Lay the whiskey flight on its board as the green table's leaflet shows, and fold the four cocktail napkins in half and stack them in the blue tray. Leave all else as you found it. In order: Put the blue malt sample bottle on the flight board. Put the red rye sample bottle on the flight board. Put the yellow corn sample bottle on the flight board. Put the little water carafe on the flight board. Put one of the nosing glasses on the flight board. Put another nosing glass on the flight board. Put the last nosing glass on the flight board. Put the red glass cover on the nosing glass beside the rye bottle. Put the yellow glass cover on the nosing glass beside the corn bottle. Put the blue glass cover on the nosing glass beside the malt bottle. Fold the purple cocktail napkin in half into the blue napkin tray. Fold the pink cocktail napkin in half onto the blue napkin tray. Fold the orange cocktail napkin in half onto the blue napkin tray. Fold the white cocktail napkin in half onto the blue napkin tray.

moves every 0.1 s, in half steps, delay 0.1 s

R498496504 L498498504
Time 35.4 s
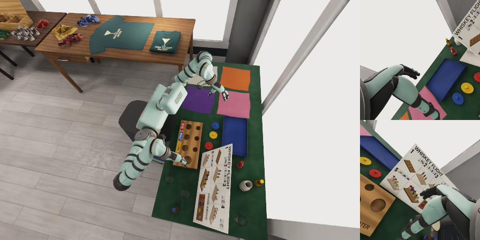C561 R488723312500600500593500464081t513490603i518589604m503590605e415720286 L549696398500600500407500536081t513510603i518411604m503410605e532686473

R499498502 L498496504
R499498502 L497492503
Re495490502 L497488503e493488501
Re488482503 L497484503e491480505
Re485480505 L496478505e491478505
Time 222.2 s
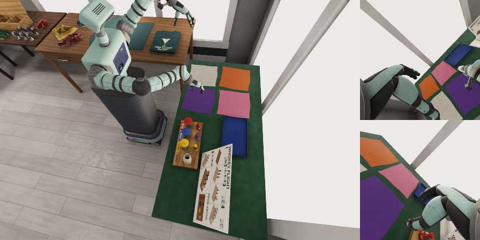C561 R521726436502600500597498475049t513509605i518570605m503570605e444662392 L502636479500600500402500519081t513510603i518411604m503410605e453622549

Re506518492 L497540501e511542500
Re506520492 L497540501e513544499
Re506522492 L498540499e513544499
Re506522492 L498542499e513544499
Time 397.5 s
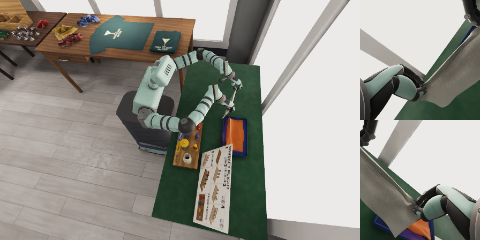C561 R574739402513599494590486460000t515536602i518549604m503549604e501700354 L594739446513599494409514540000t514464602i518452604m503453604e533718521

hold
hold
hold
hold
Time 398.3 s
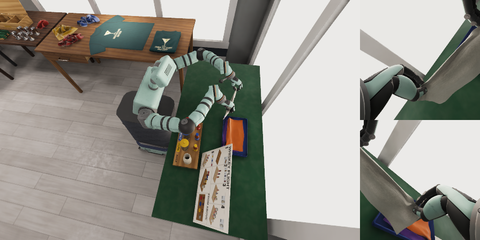C561 R574740402512599494590486460000t515536602i518549604m503549604e501700354 L594740446513599495409514540000t514464602i518452604m503453604e533719521

hold
hold
hold
hold
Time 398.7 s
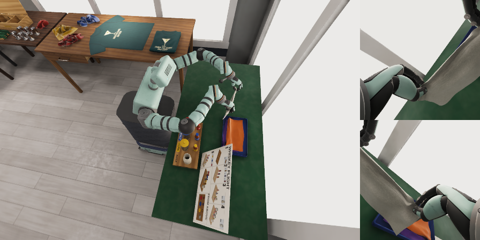C561 R574739402513599494590486460000t515536602i518549604m503549604e501700354 L594740446513599495409514540000t514464602i518452604m503453604e533718521

hold
hold
hold
hold
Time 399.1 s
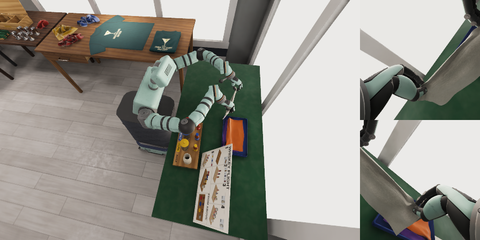C561 R574739402512599494590486460000t515536602i518549604m503549604e501700354 L594740446513599495409514540000t514464602i518452604m503453604e533718521

R500498496 L498498495
R501498492499500497500 L499496491499500497500
R506496485 L502496486
R511496479500498496500 L504496480498498495500
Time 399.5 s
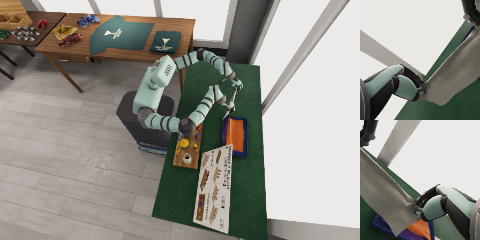C561 R575740401513599493590485460000t515536602i518549604m503549604e501701353 L594740445514599494410515540000t514464602i518452604m503453604e533719520

R514498471499496493500 L508496471497496492500
R519498465497498492500 L508496464497498492500
R522496457495498491500 L509496458496498490500t500492497i499509497
R525496456496496490500 L512496457497496488500
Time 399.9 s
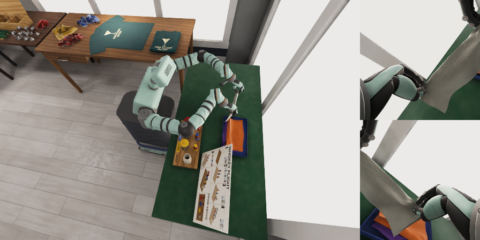C561 R580740394518598492590480462000t514536602i518549604m503549604e500703349 L597740438519598492410520538000t514463602i518452604m503453603e535720514

R526496454496496490500 L512496455496496490500m500502500
R526498454496498490500 L511496455494496489500t500491497
R525496456498498490500 L512498455494498489500
R525496456498496490500 L512498457496498490500m500502499
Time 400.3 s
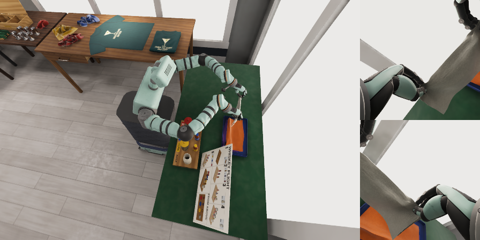C561 R587739384526596490589472465000t515537602i518549604m503549604e498707345 L601739428527596490411529534000t514464602i517452605m503454604e537721506

R525498456496496490500 L513498458497496488500t501490496i500510497m500503499
R523498455496498490500 L513500458497496488500
R523498455496498490500 L513500458496498490500i500510496
R523500455496496490500 L515500459496498490500t501489496i499510496
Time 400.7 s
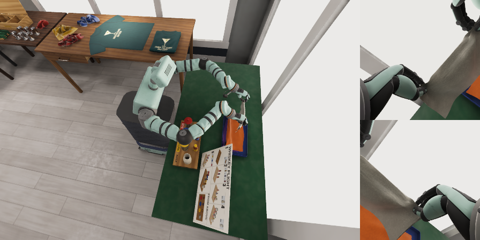C561 R593739374533594488588465467000t515537602i518549604m503549604e497710341 L605740418535593488413537532000t514464603i518453605m503455604e538723496

R522502453496498490500 L517502459496498490500m501503499
R521502455496498490500 L517502459496498490500
R521502455496498490500 L517502459498498490500i500511496
R519502454498498488500 L517502459498498490500
